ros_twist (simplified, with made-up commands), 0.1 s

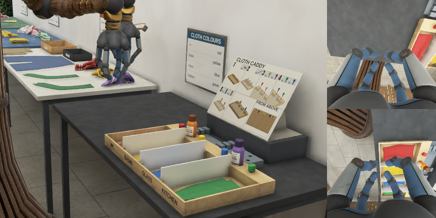R 503 -77 1136, 0 0 -100, 96 -28 0, 29, tips 0 -25 179, 30 0 179, 0 24 179, -30 0 179. L 516 257 1136, -1 0 -100, 99 -11 -1, 30, tips 0 25 179, 30 0 179, 0 -25 178, -30 0 179. Base. Camera 757 -1816 1521, -2 96 -29, 100 3 3

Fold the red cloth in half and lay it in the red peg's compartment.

right_twist: {linear: {x: 0.000, y: 0.000, z: 0.000}, angular: {x: 0.00, y: 0.00, z: 0.00}}
right_gripper: {position: 0.036}
right_thumb: {thumb_x: 0.000, thumb_y: -0.077, thumb_z: -0.010}
right_index: {index_x: 0.064, index_y: 0.000, index_z: -0.009}
right_middle: {middle_x: 0.000, middle_y: 0.065, middle_z: 0.004}
right_ring: {ring_x: -0.064, ring_y: 0.000, ring_z: -0.008}
left_twist: {linear: {x: 0.000, y: 0.000, z: 0.000}, angular: {x: 0.00, y: 0.00, z: 0.00}}
left_gripper: {position: 0.030}
left_thumb: {thumb_x: 0.000, thumb_y: 0.000, thumb_z: 0.000}
left_index: {index_x: 0.000, index_y: 0.000, index_z: 0.000}
left_middle: {middle_x: 0.000, middle_y: 0.000, middle_z: 0.000}
left_ring: {ring_x: 0.000, ring_y: 0.000, ring_z: 0.000}
cmd_vel: {linear: {x: 0.000, y: 0.000}, angular: {z: 0.00}}
